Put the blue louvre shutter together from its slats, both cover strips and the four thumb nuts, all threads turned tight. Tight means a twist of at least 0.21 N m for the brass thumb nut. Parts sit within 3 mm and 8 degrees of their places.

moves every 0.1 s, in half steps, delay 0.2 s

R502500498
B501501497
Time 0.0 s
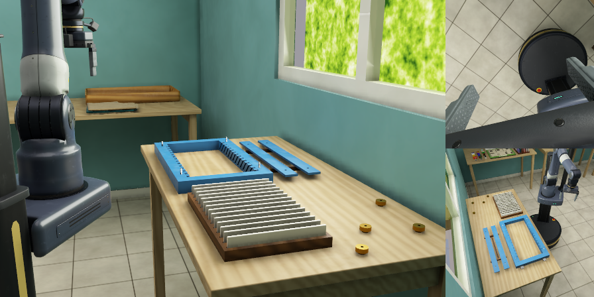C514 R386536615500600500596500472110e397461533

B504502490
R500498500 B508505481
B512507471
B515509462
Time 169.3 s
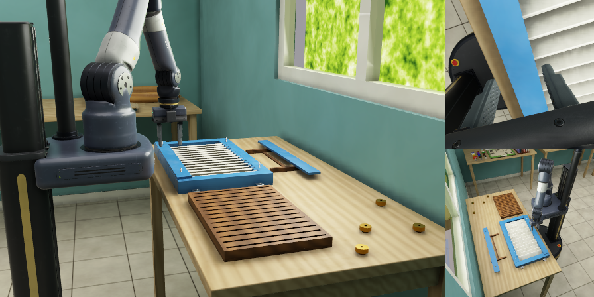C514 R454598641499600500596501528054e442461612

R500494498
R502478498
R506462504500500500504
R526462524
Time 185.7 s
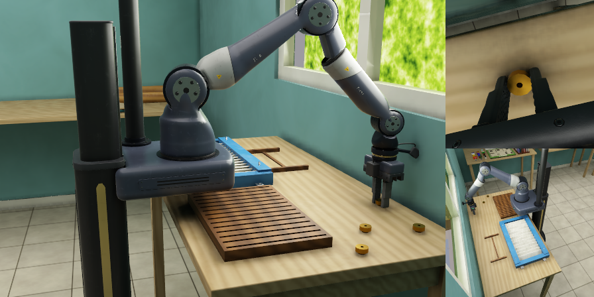C514 R608619555500600500535500406027e557492551

R453436564500484500500
R438450585500476500500
R431464596500458500500
R429470596500440500500
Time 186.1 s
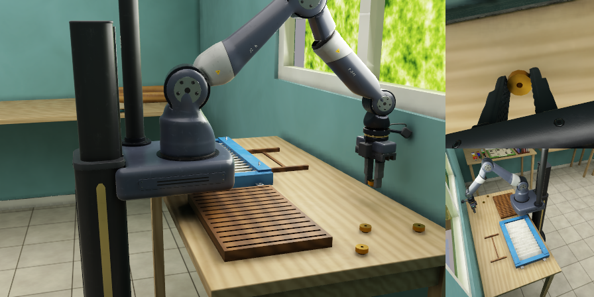C514 R602606563500600500542500409027e549482555

R429476596500424502500
R427480600500414502500
R427484598500410500500
R427486598502408500500
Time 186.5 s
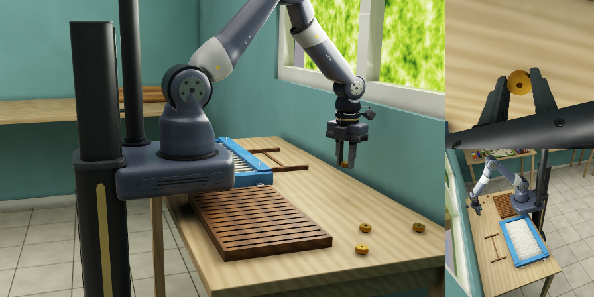C514 R587599584500600500576500435027e539473567

R429488598502408500500
R427490600500406502500
R427490600500406500500
R427490600500408500500
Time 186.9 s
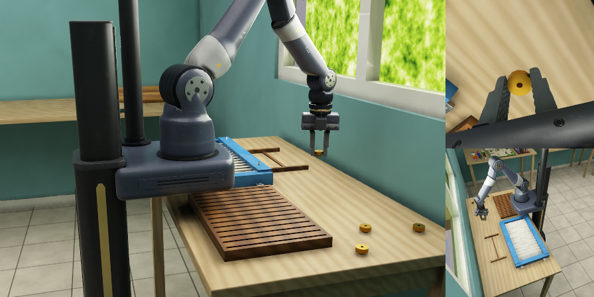C514 R572597605500600500600499497027e530469578

R427492600502408500500
R427494600502408502500
R429494596500410502500
R427496598500408500500
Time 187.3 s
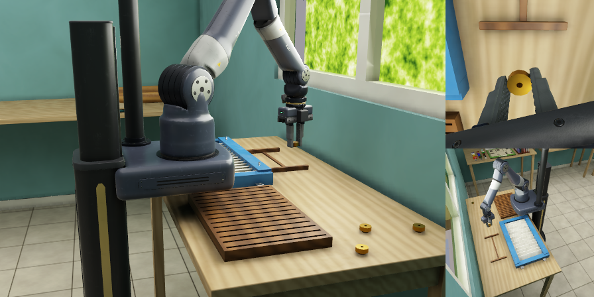C514 R556595627501600500578500562027e520469590

R427498598502410500500
R427496600502412500500
R429496598500414500500
R429498598500414500500
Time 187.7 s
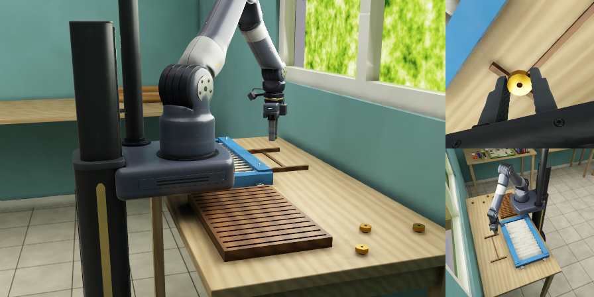C514 R540594649500600500521500598027e511472601

R429500596502416500500
R429500598502416502500
R427498600500418502500
R427500598500420500500
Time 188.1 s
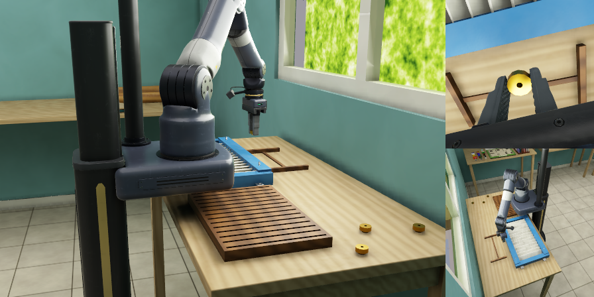C514 R527594668500600499465501594027e503479611

R433500589502430500500
R440500581502444500500
R453500566502466500500
R462500551502484500500
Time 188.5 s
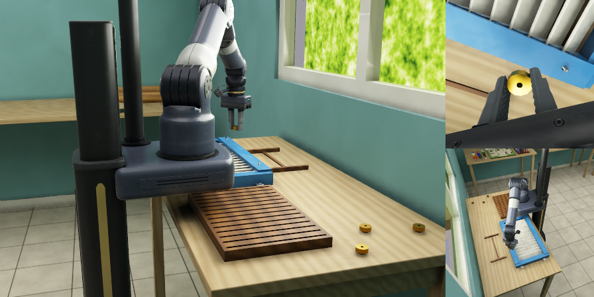C514 R509595692500600499415501552027e495490622

R478500530
hold
R500498498500500502500
hold
